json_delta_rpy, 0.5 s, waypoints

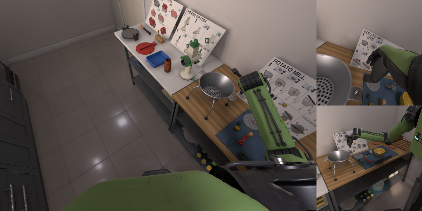R 495 -512 1092, 20 -14 -97, 26 -95 19, 40, tips 15 19 124, 24 74 125, 7 75 125, -10 40 66. Base. Camera 119 -7 1633, 52 -5 -85, -10 -99 0

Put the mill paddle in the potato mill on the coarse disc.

{"arm": {"position": {"x": -1.2, "y": -1.0, "z": -0.1}, "rotation": {"roll": 0.1, "pitch": -0.1, "yaw": 0.0}, "thumb": {"thumb_x": -0.1, "thumb_y": -0.3, "thumb_z": 0.0}, "index": {"index_x": 0.0, "index_y": 0.1, "index_z": 0.0}, "middle": {"middle_x": 0.0, "middle_y": -0.4, "middle_z": 0.1}, "ring": {"ring_x": 0.0, "ring_y": -0.1, "ring_z": -0.7}}, "base": {"forward": 0.0, "left": 0.0, "turn_left": -11.4}}
